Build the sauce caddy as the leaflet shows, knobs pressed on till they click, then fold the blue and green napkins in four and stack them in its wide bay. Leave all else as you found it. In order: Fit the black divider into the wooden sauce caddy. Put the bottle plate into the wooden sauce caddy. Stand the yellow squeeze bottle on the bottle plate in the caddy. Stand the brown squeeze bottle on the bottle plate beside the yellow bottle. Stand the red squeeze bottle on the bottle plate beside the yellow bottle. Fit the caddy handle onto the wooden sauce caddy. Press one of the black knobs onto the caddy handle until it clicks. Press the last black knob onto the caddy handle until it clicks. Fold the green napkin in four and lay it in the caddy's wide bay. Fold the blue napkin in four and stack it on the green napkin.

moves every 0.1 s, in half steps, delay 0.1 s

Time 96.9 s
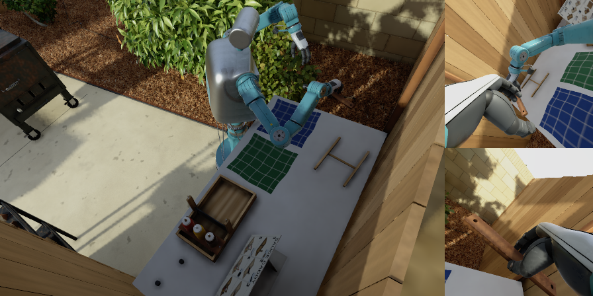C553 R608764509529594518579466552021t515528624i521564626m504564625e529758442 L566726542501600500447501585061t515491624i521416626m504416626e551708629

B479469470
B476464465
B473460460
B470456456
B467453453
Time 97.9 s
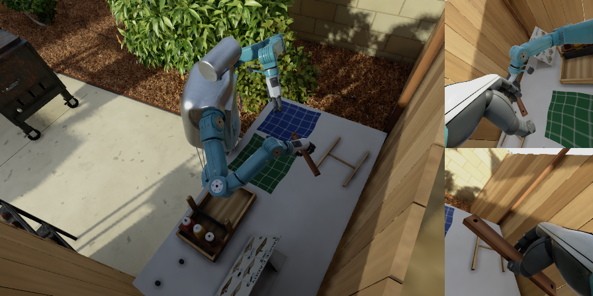C553 R547764415533594508591466522021t515528624i521564626m504564625e450758379 L518726461501600500479500598061t515491624i521416626m504416626e534708547

B459442442
B459442442
B460443442
B461444443
B462446446
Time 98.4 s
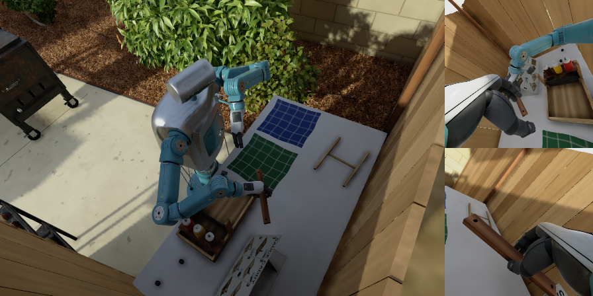C553 R493764368534594500594466501021t515528624i521564626m504564625e389758355 L474726419501600500502500600061t515491624i521416626m504416626e509708500

B464448449
B466451451
B469455454
B472458458
B475462463
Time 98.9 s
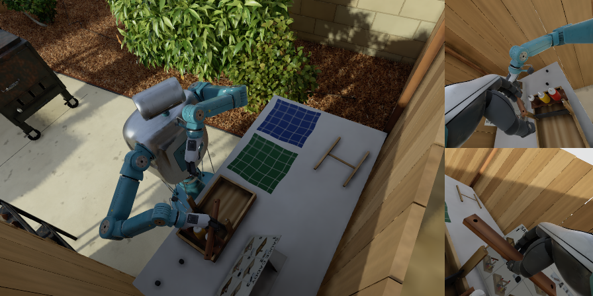C553 R441764340534594494593466484021t515528624i521564626m504564625e337758346 L432726393501600499520500598061t515491624i521416626m504416626e481708467

B478467468
B482472473
B485478478
B489483483
B493489489
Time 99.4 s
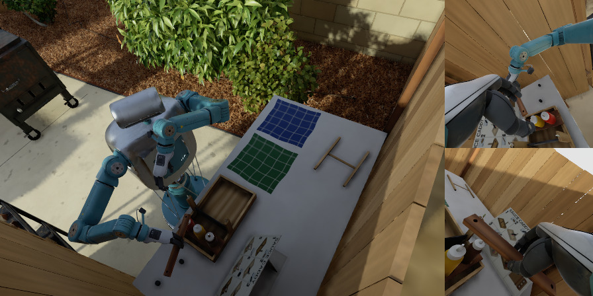C553 R411764329533594491590466475021t515528624i521564626m504564625e308758345 L407726382501600499529500596061t515491624i521416626m504416626e463708451

B497495495
hold
hold
hold
hold
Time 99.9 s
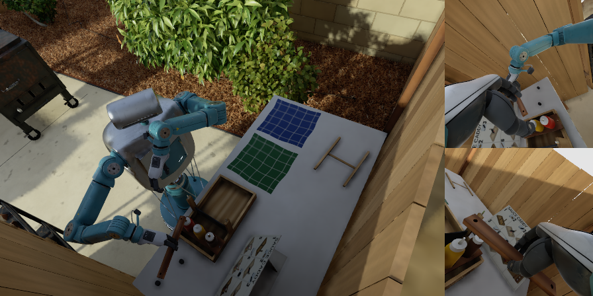C553 R409764328533594490590466474021t515528624i521564626m504564625e306758345 L406726382501600499530501595061t515491624i521416626m504416626e462708450

hold
hold
R515500521498484504500
R531500542497466510500
R550502563495448514500t500515496
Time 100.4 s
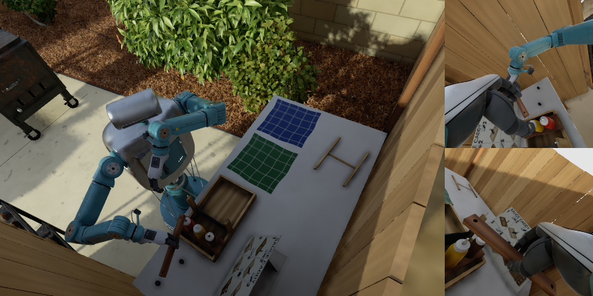C553 R411764332531595493594469485021t515528624i521564626m504564625e311760343 L405726382501600499530500595061t515491624i521416626m504416626e462708450

R561502578495436518500
R564500586493428520500
R566498591493426520500
R568500591495426520500
R568502591495428520500
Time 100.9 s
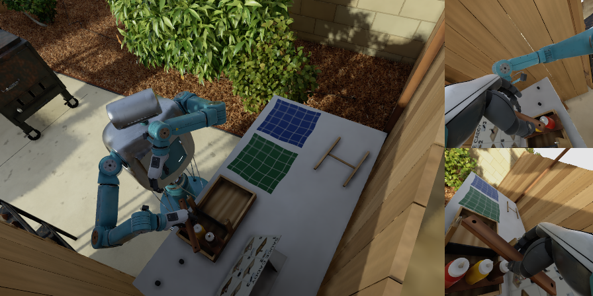C553 R428764355515599502588486546021t514528624i521563625m504564625e343761339 L406726382501600499530500595061t515491624i521416626m504416626e462708450

R566508589493430518500
R559516582495436516500
R540532557497456512500
R520544527498478506500
R506532506t502516496m501494498
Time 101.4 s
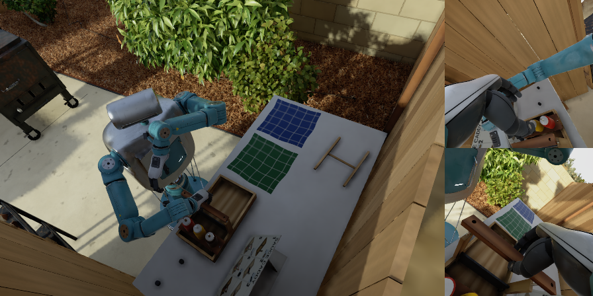C553 R440771372500600502558498582021t514528624i521563625m504564625e368759346 L406726382501600499530500595061t515491624i521416626m504416626e462708450

hold
R500500500
hold
hold
R498504502500504500500
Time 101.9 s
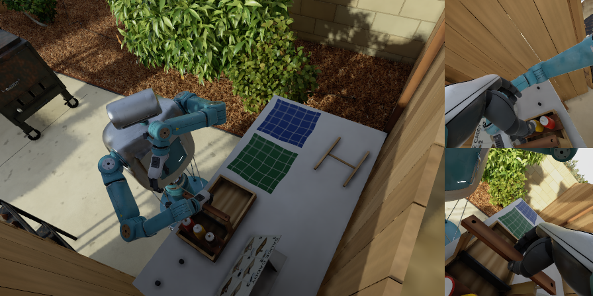C553 R440772372501600502558498582021t515528624i521563625m505564625e368760346 L406726382501600499530500595061t515491624i521416626m504416626e462708450

R498506504500506500500
hold
R500502500500502500500
hold
Rt503516495
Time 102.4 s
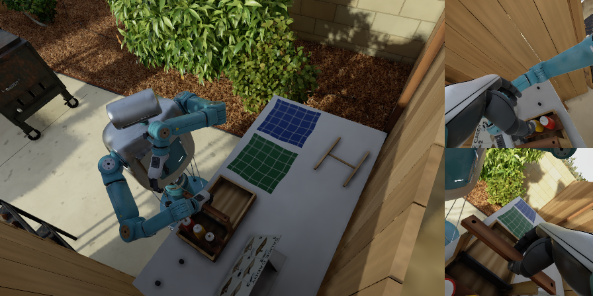C553 R440773372501600502560498580021t515528624i521563625m505564625e367761346 L406726382501600499530500595061t515491624i521416626m504416626e462708450

hold
R500500502
R502502502498500502500
R502506502
R502508500
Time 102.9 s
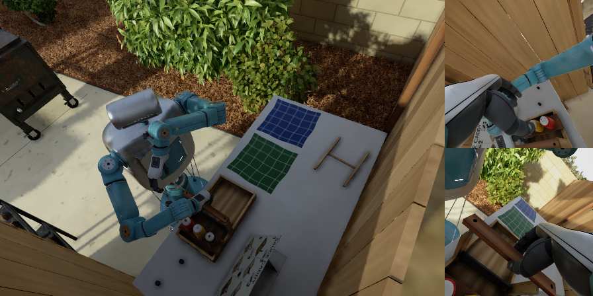C553 R440774373500600501560500580021t516528624i521563626m505564625e367761346 L406726382501600499530500595061t515491624i521416626m504416626e462708450

R500512500
R498512500
R498512500
R500512500
R500514500
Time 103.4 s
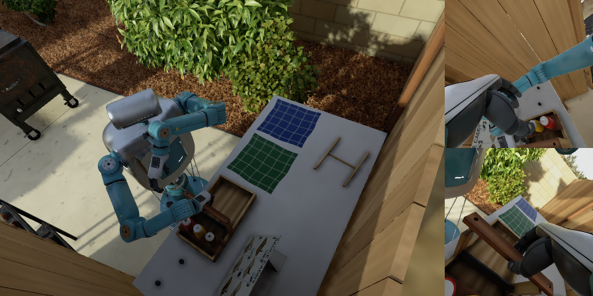C553 R440777373500600501560499580021t515528624i521563626m505564625e367762346 L406726382501600499530501595061t515491624i521416626m504416626e462708450

R500514500
R498514500
R500500500
R500498500
hold
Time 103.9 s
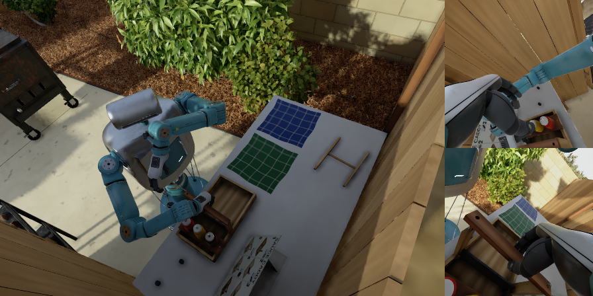C553 R440778373500600501560500580021t515528624i521563626m505564625e367763346 L406726382501600499530500595061t515491624i521416626m504416626e462708450

hold
hold
hold
R498482500
R498468500
R500470502
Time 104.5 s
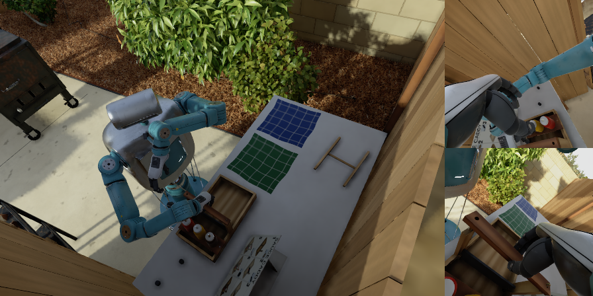C553 R440775372499600501560500580021t515528624i521563626m505564625e367762346 L406726381501600499530500595061t515491624i521416626m504416626e462708450

hold
Rt500507499i500495499m499498500
Ri500497499m499498500
Rt498491504i500504502m499499502
Ri500506502m500503501
